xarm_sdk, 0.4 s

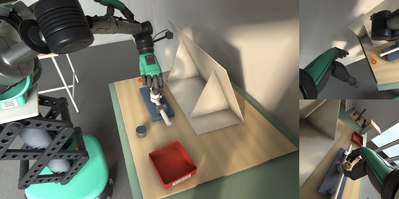R 523 -297 97, -1 0 -100, -20 -98 0, 31, tips 15 24 124, 24 70 125, 7 70 125, -10 40 66, -22 39 60. L 495 -41 261, 0 0 -100, -100 0 0, 96, tips 15 12 123, 21 -106 124, 4 -106 125, -13 -107 122, -28 -104 102. Camera 268 -786 533, 31 67 -67, 89 -46 -5
right.set_servo_cartesian([523.2, -296.9, 97.0, 179.8, 0.7, -11.4])
right.set_gripper_position(276)
right.move_thumb(14.9, 24.1, 124.3)
right.move_index(24.0, 70.2, 124.9)
right.move_middle(6.5, 70.4, 125.3)
right.move_ring(-9.9, 39.9, 65.7)
right.move_little(-21.7, 38.7, 59.6)
left.set_servo_cartesian([495.4, -41.1, 261.2, 179.9, 0.0, -89.9])
left.set_gripper_position(850)
left.move_thumb(15.1, 12.0, 123.1)
left.move_index(21.1, -105.7, 124.2)
left.move_middle(4.0, -106.2, 125.3)
left.move_ring(-12.5, -106.9, 121.6)
left.move_little(-28.1, -104.4, 102.2)

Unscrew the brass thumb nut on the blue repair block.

right.set_servo_cartesian([523.4, -297.4, 96.3, 180.3, 0.3, -9.5])
right.set_gripper_position(189)
right.move_thumb(15.0, 31.7, 123.5)
right.move_index(23.1, 66.7, 124.9)
right.move_middle(6.6, 65.9, 125.0)
right.move_ring(-9.9, 39.9, 64.6)
right.move_little(-21.3, 38.8, 58.7)
left.set_servo_cartesian([495.5, -41.0, 261.1, 179.9, 0.1, -89.9])
